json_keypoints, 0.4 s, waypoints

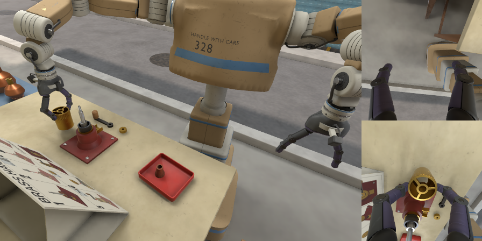R 397 -520 895, 0 0 -100, -100 -2 0, 51, tips 0 -33 145, 0 35 146. L 338 329 956, 0 0 -100, 0 -100 0, 126, tips 0 75 146, 0 -74 147. Base. Camera 842 93 1368, -76 -23 -61, -33 94 6
{"right": {"points": [396.5, -520.0, 1015.0, 432.3, -519.6, 895.0, 360.8, -520.7, 895.0], "thumb": [0.0, -32.9, 145.5], "index": [0.0, 35.2, 146.1]}, "left": {"points": [338.1, 328.6, 1075.6, 337.9, 255.7, 955.6, 337.9, 401.8, 955.7], "thumb": [0.0, 74.5, 146.0], "index": [0.0, -74.0, 146.6]}, "base": [0.0, 0.0, 0.000]}

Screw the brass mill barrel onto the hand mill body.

{"right": {"points": [403.0, -487.4, 1099.2, 426.0, -470.2, 979.3, 380.6, -503.9, 979.1], "thumb": [0.0, -10.5, 138.7], "index": [0.0, 1.4, 135.2]}, "left": {"points": [338.2, 328.9, 1075.5, 338.1, 255.9, 955.5, 338.0, 402.0, 955.5]}, "base": [0.0, 0.1, 0.000]}
